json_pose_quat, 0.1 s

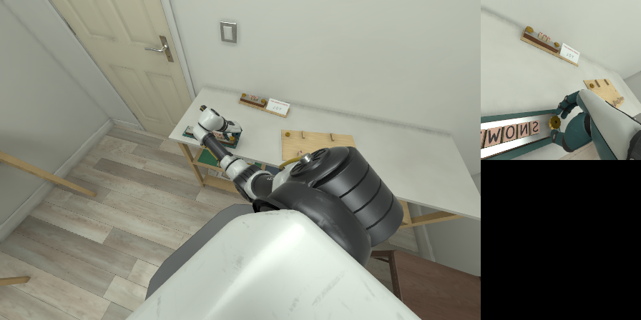R 470 -386 52, -1 1 -100, -13 -99 -1, 29, tips 15 25 124, 24 69 125, 6 68 124, -10 41 57, -22 42 52. Base. Head -43 58. Camera 44 -50 708, 38 -35 -85, -68 -73 0
{"arm": {"position": [0.470, -0.386, 0.052], "rotation": [0.004, -0.998, 0.067, 0.003], "gripper": 0.029, "thumb": [0.015, 0.025, 0.124], "index": [0.024, 0.069, 0.125], "middle": [0.006, 0.068, 0.124], "ring": [-0.010, 0.041, 0.057], "little": [-0.022, 0.042, 0.052]}, "base": [0.000, 0.000, 0.000], "head": [-0.746, 1.018]}

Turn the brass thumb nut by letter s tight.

{"arm": {"position": [0.470, -0.387, 0.052], "rotation": [0.001, -0.978, -0.207, 0.001], "gripper": 0.030, "thumb": [0.015, 0.024, 0.124], "index": [0.024, 0.068, 0.125], "middle": [0.006, 0.070, 0.125], "ring": [-0.010, 0.040, 0.062], "little": [-0.022, 0.040, 0.056]}}
